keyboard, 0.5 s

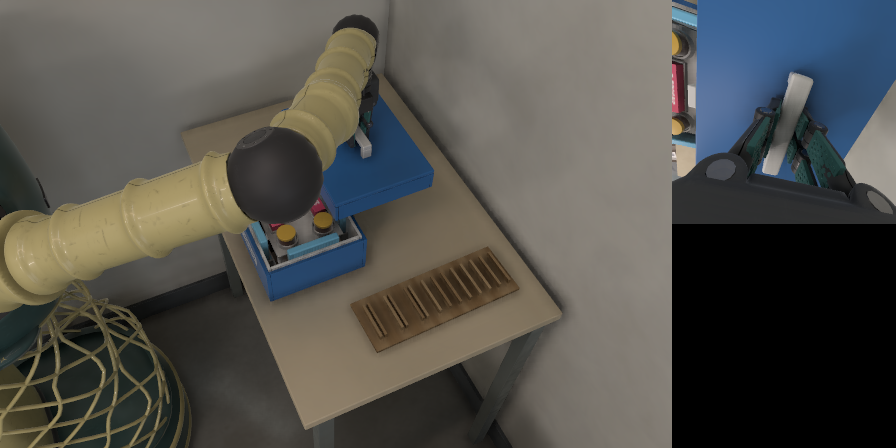R 41 943 963, 2 100 1, 91 -2 41, 19. Base. Camera 1161, 0 79 61, 100 0 0

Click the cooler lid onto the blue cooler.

> a88 r12 s66 x19
